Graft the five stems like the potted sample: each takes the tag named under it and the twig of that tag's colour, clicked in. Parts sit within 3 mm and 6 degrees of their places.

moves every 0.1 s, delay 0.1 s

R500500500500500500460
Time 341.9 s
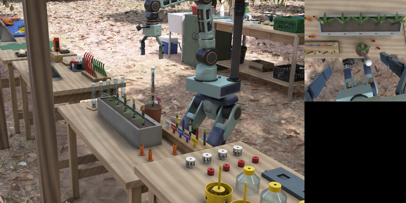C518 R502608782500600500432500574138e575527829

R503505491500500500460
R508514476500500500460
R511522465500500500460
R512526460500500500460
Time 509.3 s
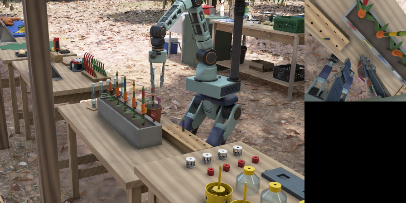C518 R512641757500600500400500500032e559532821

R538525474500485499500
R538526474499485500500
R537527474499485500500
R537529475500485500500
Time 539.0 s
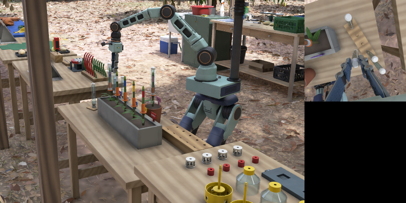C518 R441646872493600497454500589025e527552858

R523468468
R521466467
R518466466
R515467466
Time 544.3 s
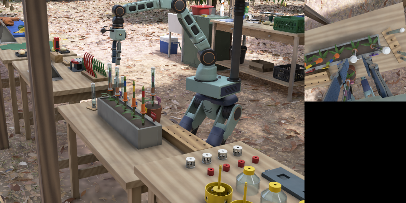C518 R449614801493600496453500588044e538541830

R472491537499500501500
R469501540499500502500
R469507541499500502500
R470511540499500502500
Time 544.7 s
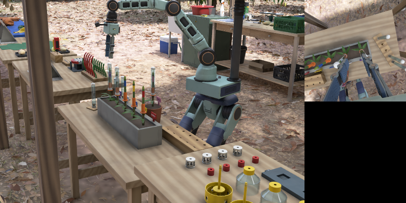C518 R437611818491599495453500588044e531545835

R471516538499500503500
R473520537
R473523536499501503500
R473528534
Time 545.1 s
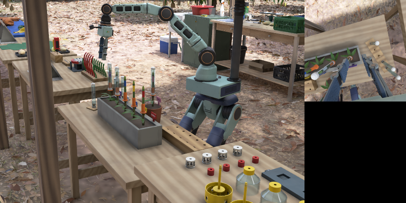C518 R424618834488599493453501588044e522554841

R476530532499500503500
R478534530
R479535528499500503500
R481539524
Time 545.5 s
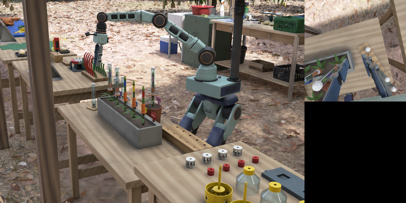C518 R414632848485598491454501589044e513565848

R483541522499500503500
R486543518
R489540514500500502500
R493534510500500502500
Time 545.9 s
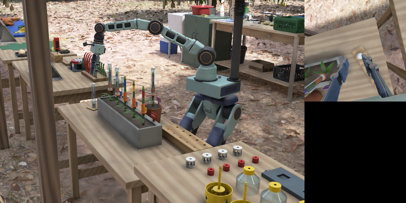C518 R408650857482598490453501588044e508576853

R496524506
R498513503
hold
hold
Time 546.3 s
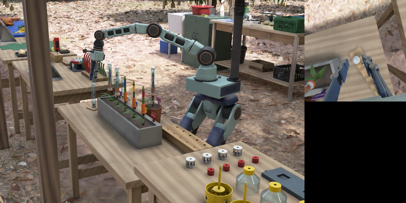C518 R406659859481598489453500588044e506580855

hold
R500513500
R500525500
R500528501
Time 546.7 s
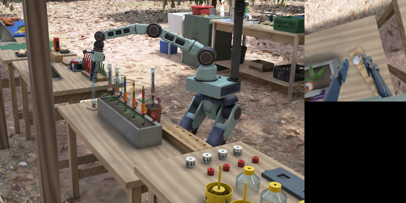C518 R406663859481598490453500588044e506581855

R500519501
R501510500e500503505
R500503500
hold
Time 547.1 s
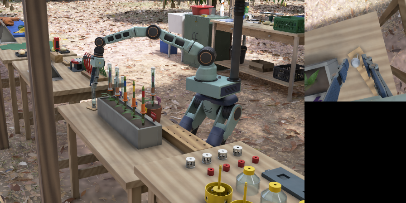C518 R406670859481598490453500589044e505583856

hold
R500500499500500500478
hold
hold
hold
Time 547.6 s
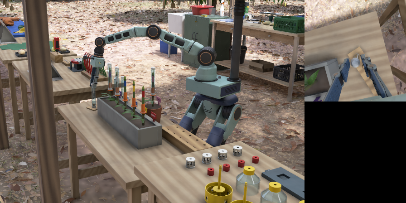C518 R406670859481598490453500589032e505583857

R500498500
R500492500
R500485500
R499478500
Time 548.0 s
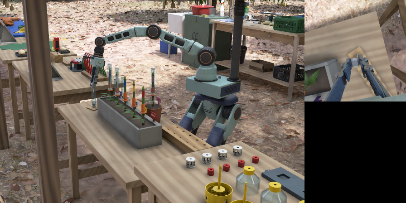C518 R406669859481598490453500589025e505583857

R499474498
R500466487
R500461477
R501473482
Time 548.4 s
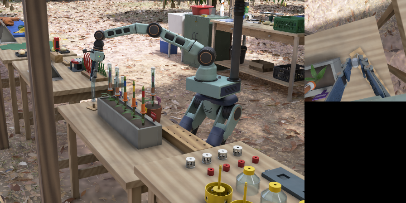C518 R406657857480597489453500588025e506579855

hold
hold
hold
R500487487
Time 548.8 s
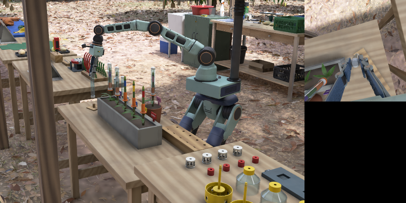C518 R406650852481598490453500588025e507577852

R500474473
R503466464
R505465463
R508464463
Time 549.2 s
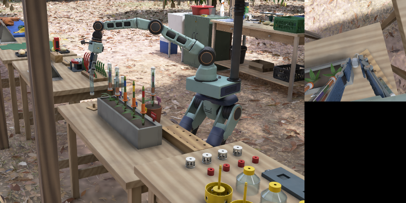C518 R406641843481598490454500589025e508574847

R511465463
R513465463
R515466464
R517467464
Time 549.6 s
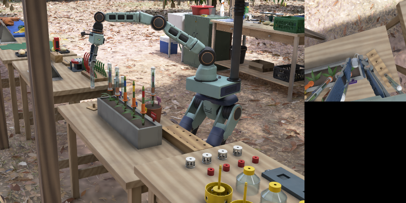C518 R410626827480598490453500589025e512566839

R518466464
R520468465
R522468465
R524469465
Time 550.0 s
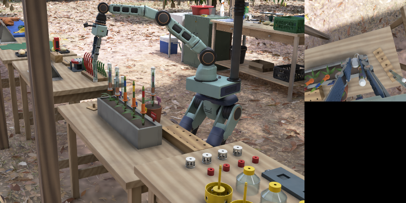C518 R418611811480598490454500589025e517559832

R525470465
R527473466
R529473467
R532475468
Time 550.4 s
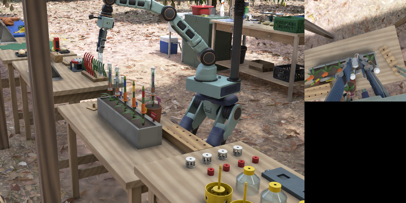C518 R429598796480598490453500588025e525551826

R534477467
R537481468
R540486472
R542494477
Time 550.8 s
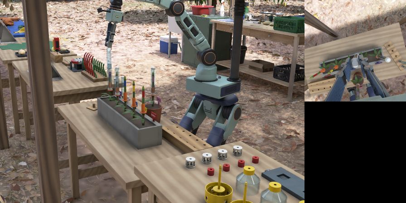C518 R444588782480598490453500589025e536543822

R541501482
R535508488
R526511494
R514508498
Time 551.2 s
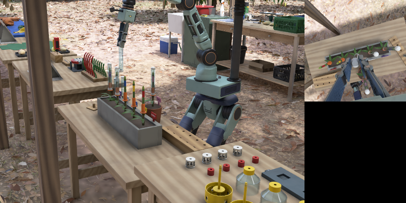C518 R461588774480597490453500589025e551535823

hold
hold
hold
hold
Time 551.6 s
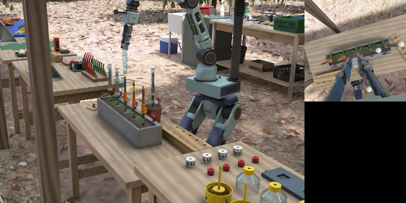C518 R465590773481598490453500588025e554533824

R500502500
R499506500
R499512500
R500520500
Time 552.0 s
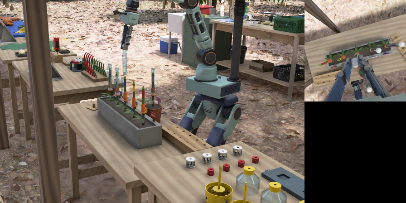C518 R464591773481598490453500588025e554533824

R500531500
R500540500
R500545500
R500546500
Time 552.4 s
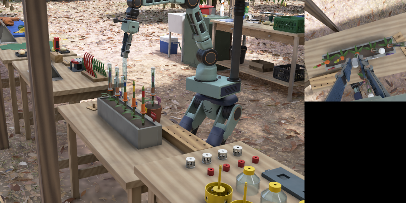C518 R464604773481598490453500588025e554533824

R501543500e493502502
R501538500
R500528500
R500519500
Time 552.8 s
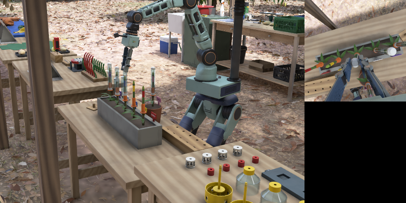C518 R465623773481598490453500589025e551534824

R500509500
hold
hold
R500499500500500500519
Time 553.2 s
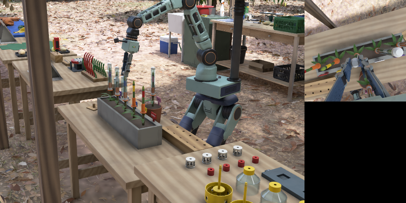C518 R465628773481598490453500589025e550534824

hold
hold
hold
hold
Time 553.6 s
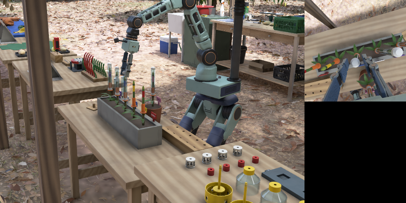C518 R465628773481598490453500589044e550534824

hold
R500499500
R500493500
R500486500
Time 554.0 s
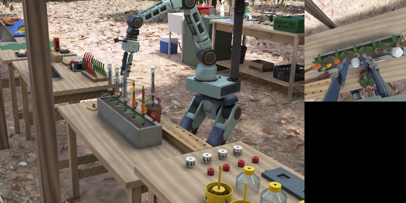C518 R465628773481598490453500589044e550534824

R500480500
R500476503
R497472515500500499500
R493471531
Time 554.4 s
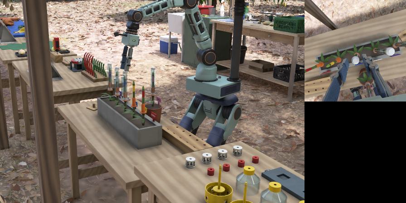C518 R464618774481598490453500588044e552533825

R490482544500500498500
R489496552501500498500
R488506553501500498500
R489510554501500498500
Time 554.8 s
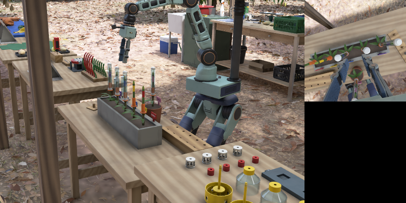C518 R460612794483598490453501588044e554532830

R489513552
R489515552502500499500
R489517552502500499500
R489519552501500498500
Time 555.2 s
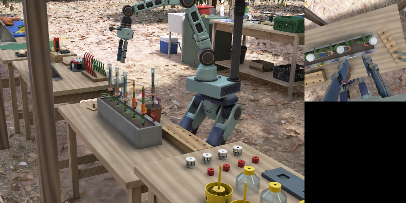C518 R455618817485599492453501588044e552533835

R489519551501500498500
R489520551
R489521551501501499500
R490521550502501499500
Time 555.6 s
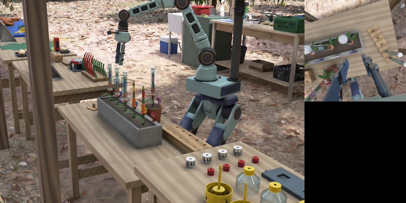C518 R451627839488599492453501588044e546536841

R490522550502500499500
R490523549501500499500e481515522
R490524550501500499500
R490525549501500499500
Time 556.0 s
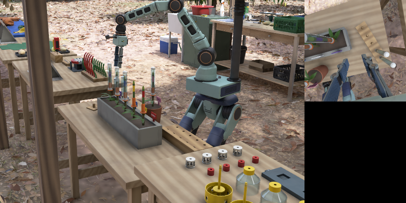C518 R446636861490599494454501589044e538541849

R490526548502500499500
R489527547502500499500
R490528545501500499500
R492529542501500499500
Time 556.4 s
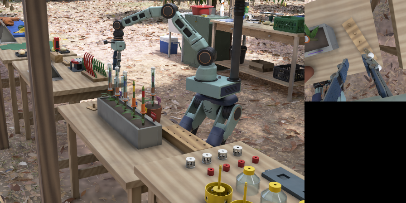C518 R442648881492600495453501588044e529551858

R494527532501500499500
R495522521
R497513510
hold
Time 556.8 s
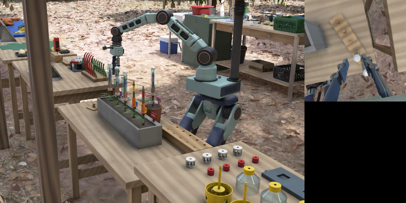C518 R439659894494600495453501588044e522561866

hold
R500499500
R500502500
R500513501
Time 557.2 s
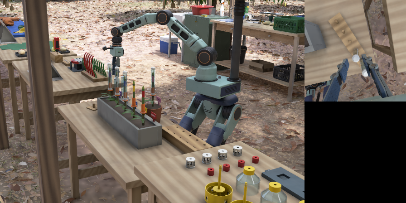C518 R439659894494600496453501588044e522561866

R500524501
R500526500
R500520500
R500510500
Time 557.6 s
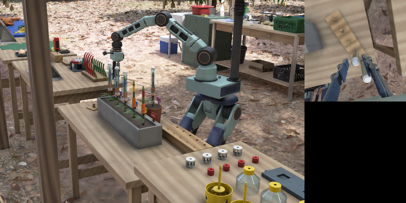C518 R439668894494600496453501588044e520564867

R500504500
hold
hold
R500500500500500500478
hold
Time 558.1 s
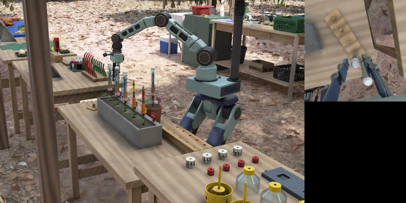C518 R439670894494600496453501588044e519565867

hold
hold
hold
hold
R500496500
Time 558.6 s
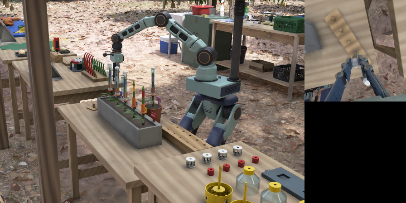C518 R439670894494600496453501588025e519565867

R500489500
R500481500
R500476500
R502472491
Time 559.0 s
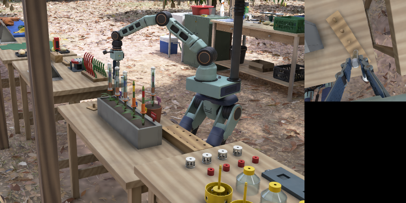C518 R440664894494600496453501588025e520563867

R506469475
R508474472
R504487485
R501498498
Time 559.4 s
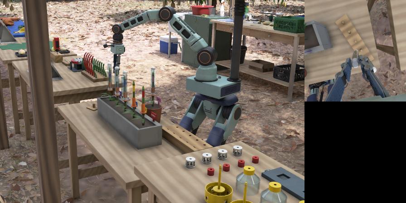C518 R442652886493600496453500588025e525556862

hold
hold
R503488485
R507475471
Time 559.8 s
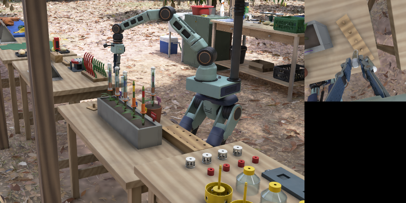C518 R442652885494600496453501588025e525555861

R510466462
R511466461
R511466460
R510466460
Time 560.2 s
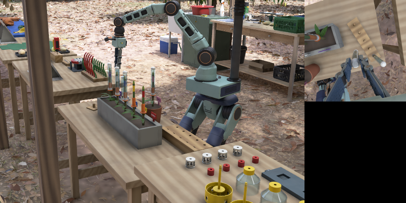C518 R446638869493600496453500588025e533546853

R510467459
R511467458
R511468459
R511468459
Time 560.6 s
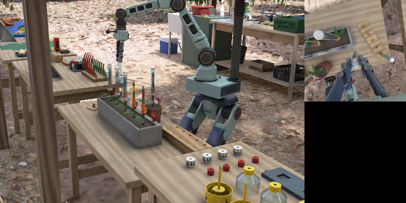C518 R451623851493600496453500588025e541539845

R510468458
R511468457
R511470457
R511470456
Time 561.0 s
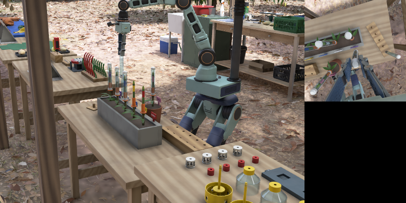C518 R455610832493600496453500588025e547535839

R511471457
R512472455
R512474455
R511474455
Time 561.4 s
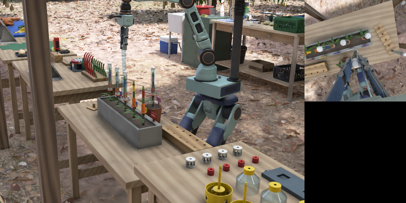C518 R460597813493600496453500588025e551533833

R511475454
R512477453
R512479452
R512482452
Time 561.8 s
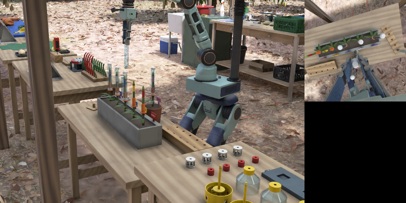C518 R466586793494600496453500588025e551534828

R513485450
R513488450
R513494450
R513501448
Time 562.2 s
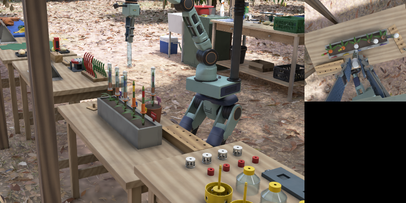C518 R471580771494600497453500588025e547537819

R513511451
R511519458e495507485
R508522469
R505521481
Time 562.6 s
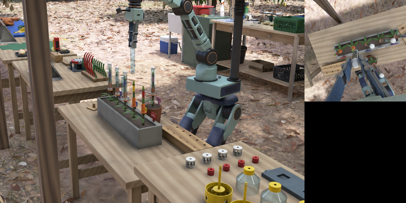C518 R477586751494600497453500588025e544541810

R503513491
hold
hold
hold
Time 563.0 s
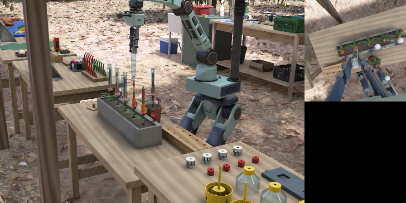C518 R477590748494600496453500588025e544541809

hold
R500502499
R500505499
R500513499
R500520500
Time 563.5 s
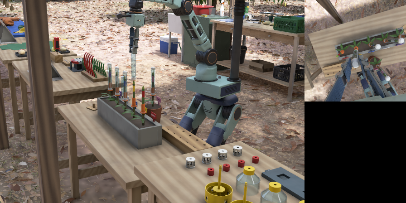C518 R477591747494600496453501588025e544541809

R500530501
R500540500
R500546500
R500546500
